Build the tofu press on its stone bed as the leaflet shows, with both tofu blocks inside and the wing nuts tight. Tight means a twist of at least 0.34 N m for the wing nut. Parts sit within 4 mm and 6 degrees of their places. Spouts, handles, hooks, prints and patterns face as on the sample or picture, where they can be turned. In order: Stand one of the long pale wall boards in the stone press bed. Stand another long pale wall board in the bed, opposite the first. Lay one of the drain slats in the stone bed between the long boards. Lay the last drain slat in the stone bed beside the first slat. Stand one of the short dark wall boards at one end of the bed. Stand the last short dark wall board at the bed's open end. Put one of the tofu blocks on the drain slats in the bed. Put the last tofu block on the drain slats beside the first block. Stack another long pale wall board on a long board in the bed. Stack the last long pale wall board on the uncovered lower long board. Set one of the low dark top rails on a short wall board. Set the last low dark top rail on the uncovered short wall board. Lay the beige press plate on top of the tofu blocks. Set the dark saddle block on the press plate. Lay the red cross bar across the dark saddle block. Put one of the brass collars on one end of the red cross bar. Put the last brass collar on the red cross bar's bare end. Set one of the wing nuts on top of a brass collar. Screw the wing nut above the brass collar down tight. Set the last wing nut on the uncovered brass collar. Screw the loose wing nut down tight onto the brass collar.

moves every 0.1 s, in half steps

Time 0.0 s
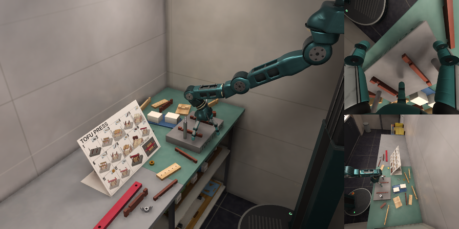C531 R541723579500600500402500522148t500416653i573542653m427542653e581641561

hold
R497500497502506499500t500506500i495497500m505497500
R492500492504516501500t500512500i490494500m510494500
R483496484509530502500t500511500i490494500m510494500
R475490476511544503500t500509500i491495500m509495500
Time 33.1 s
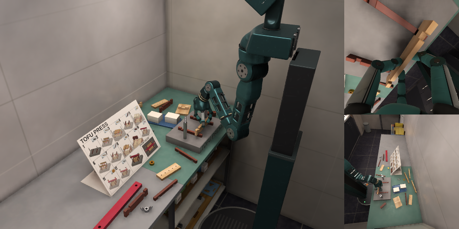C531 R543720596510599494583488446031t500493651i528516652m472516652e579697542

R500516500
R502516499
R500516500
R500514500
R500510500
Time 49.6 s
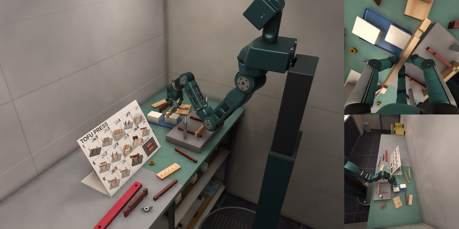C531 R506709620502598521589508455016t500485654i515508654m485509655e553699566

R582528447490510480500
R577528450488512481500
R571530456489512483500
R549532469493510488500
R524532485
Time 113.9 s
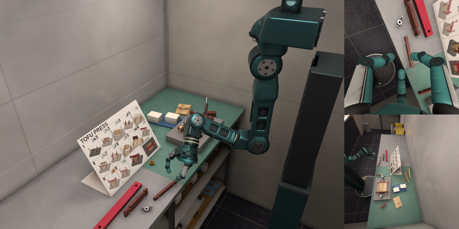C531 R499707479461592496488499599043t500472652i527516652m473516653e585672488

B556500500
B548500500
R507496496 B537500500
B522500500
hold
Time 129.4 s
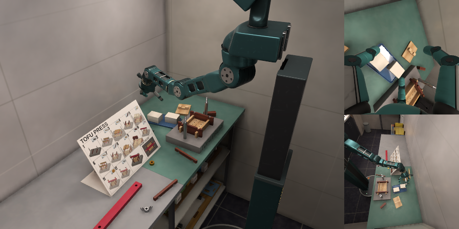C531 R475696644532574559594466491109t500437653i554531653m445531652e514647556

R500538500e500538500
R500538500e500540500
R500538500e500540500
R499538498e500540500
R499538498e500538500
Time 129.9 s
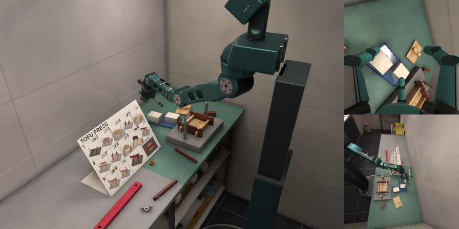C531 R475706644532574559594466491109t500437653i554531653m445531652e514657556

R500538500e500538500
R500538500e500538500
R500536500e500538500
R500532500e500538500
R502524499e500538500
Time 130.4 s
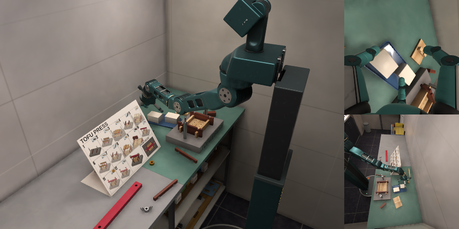C531 R474716644532574559594466491109t500437653i554531653m445531652e514668556

R500512500e500524500
R500504500
hold
hold
hold
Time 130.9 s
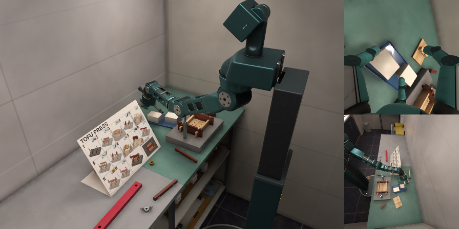C531 R475718644532574559594466491109t500437653i554531653m445531652e514671556

R501516497
R501532497
R499542498
R497542499498498501500
R499536498
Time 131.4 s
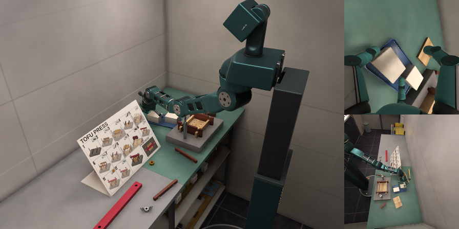C531 R474727643532575559594466492109t500437653i554531653m445531652e514670556

R502526499500500500500
R500512500
R500504500
hold
hold
Rt500512500m511494500
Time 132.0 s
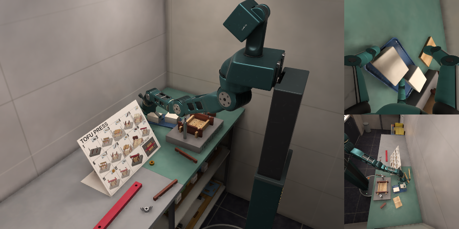C531 R475729643532574559594466492109t500438653i554531653m446531652e513670557

hold
hold
Rt500510499m507496500
Rt500513498m511494500
Rm514492499
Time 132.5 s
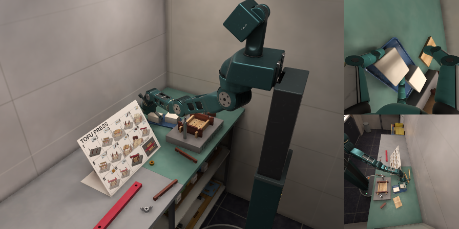C531 R475729643532574559594466492096t500449652i554531653m453527653e513670557

Rm516491498
hold
Rm516491498
hold
hold
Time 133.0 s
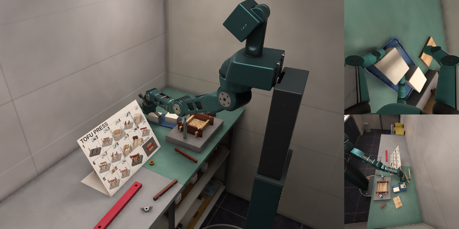C531 R475729643532574559594466492091t500450652i554531653m458524653e513670557

hold
hold
hold
R497496499
hold
hold
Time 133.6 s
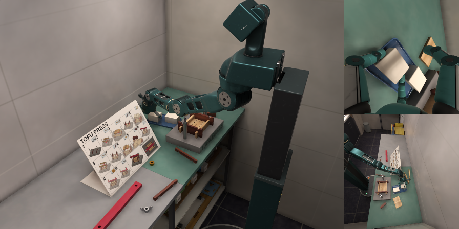C531 R474729643532574559594466492089t500451652i554531653m460523652e513669557

hold
R500492500
R500480500e500482500
R500464500e500464500
R500450500e502458499
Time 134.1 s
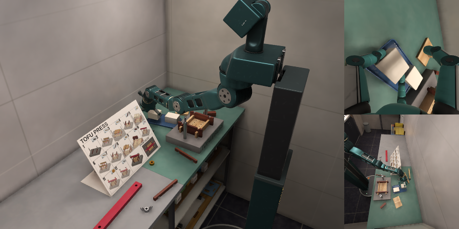C531 R474724643532574559594466492088t500451652i554531653m461522652e513666557

R501448497e502462499
R501454497e502460499
R501468497e498456501
R500486500
R500498500
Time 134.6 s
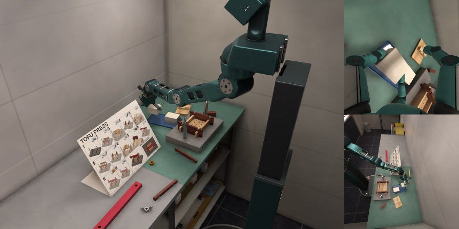C531 R474715643532574559594466492087t500452652i554531653m461522652e513656557

hold
hold
hold
R514488496500502500500
R533478492498504501500
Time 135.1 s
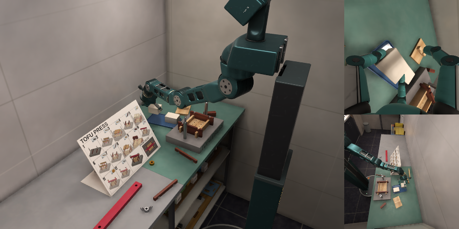C531 R476714643532574558594466491087t500452652i554531653m461522652e514658556

R558476479497504499500
R576476468497506499500
R591476457
R596474454500506500500
R598476450
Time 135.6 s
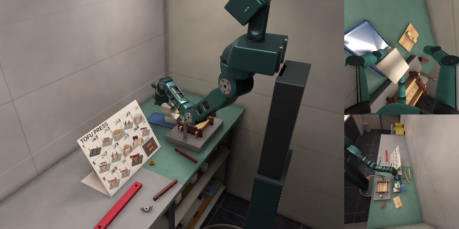C531 R498708633534576556594467488087t500452652i554531653m461522652e528676547

R598476450501504502500
R599476452501504502500
R600476453501504502500
R601478455500504500500
R601480455500506500500
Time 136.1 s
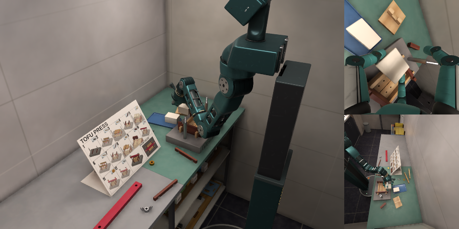C531 R524702620534576556594469485087t500452652i554531653m461522652e542688535

R597482455500506500500
R590484455500506500500
R562496467
R532510483
R511512495
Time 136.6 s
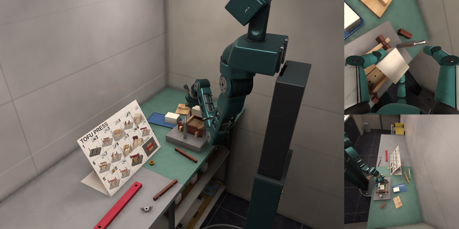C531 R541702611535576555594469483087t500452652i554531653m461522652e551693527

hold
hold
hold
R497508499497500499500
R497518499496500500500
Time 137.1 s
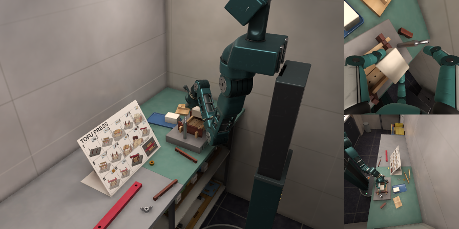C531 R541703612536576554593468483087t500452652i554531653m461522652e551693526

R497524499
R497524499
R499524498
R502522499
R500522500
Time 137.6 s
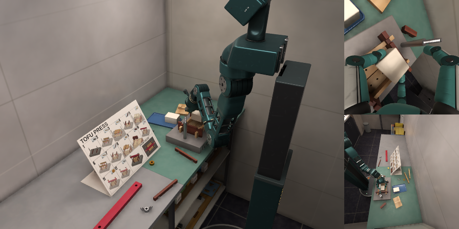C531 R541710612536577553593469483087t500452652i554531653m461522652e552694524

R500520500
R499518498
R499516498
R500516500
R500514500
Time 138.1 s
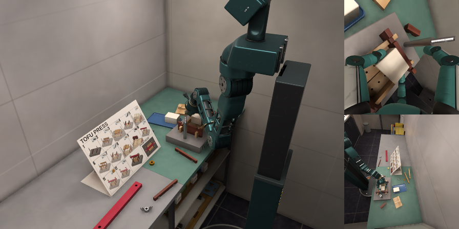C531 R540715612535577553593469483087t500452652i554531653m461522652e553694521

hold
hold
hold
Rt500481499m484509500
Rt500477498
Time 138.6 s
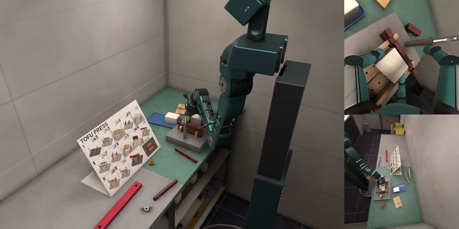C531 R540715612535577553593469483098t500442652i554531653m455526653e553695521

Rt500477497m484509500
R500502500t500488499m485508498
Rt500502502m485509498
Rt500508503m484509497
Rt500508502m485508497
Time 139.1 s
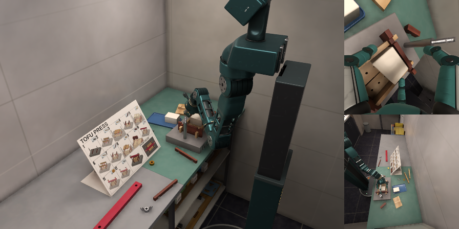C531 R540715612536577554593468483115t500433652i554531653m442533652e553694521

hold
Rt500502500m492504499
R502502499m505497502
Rm510494503
Rm509495502
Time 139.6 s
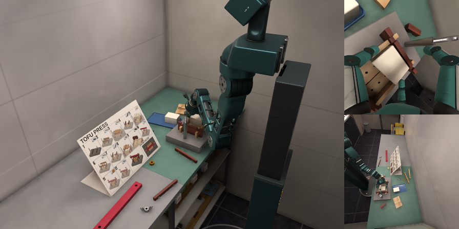C531 R541715612535577553593469483115t500436652i554531653m439535652e553695521

Rm507496501
Rm510494500
Rt500502499m511493500
R498502501m512493500
Rt500503499m509495501
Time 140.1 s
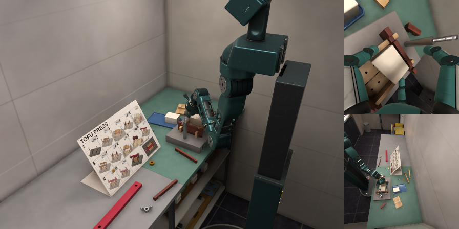C531 R541715611536577553593468483111t500435651i554531653m445532652e553695521

Rt500504501m508495502
Rt500506502m507496503
Rm506497503
R499494503t500505502m505497502
R499480503m505497501
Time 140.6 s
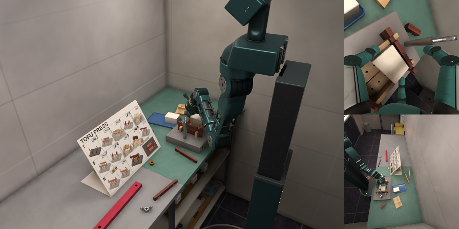C531 R540715611536577553593468483110t500437653i554531653m445532654e553694521

R501464502t500503501m504498499
R500452500t500500499m501500497
R485454507498498501500t500496499m496502498
R458462523494492501500t500496499m495503499
R433478540491490501500
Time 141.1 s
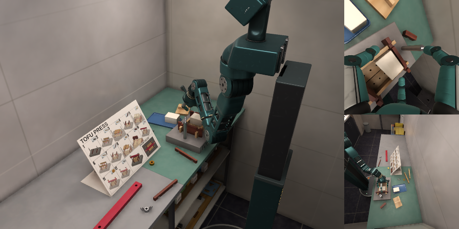C531 R535704615533578553594469487110t500436653i554531653m445532652e550692529

R420490553489490502500
R417502560490490503500
R420512565491492505500
R424522564491492505500t500499500
R427530565492490507500
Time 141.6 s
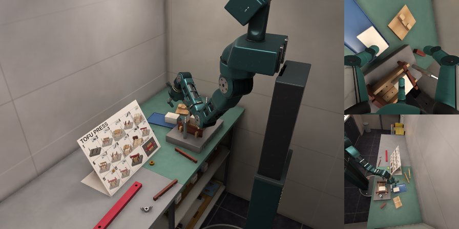C531 R514707631527584547596471497112t500435653i554531653m444532652e539681546

R433540559495490508500
R441548550495490508500
R457548533497490507500
R479540515
R495528503
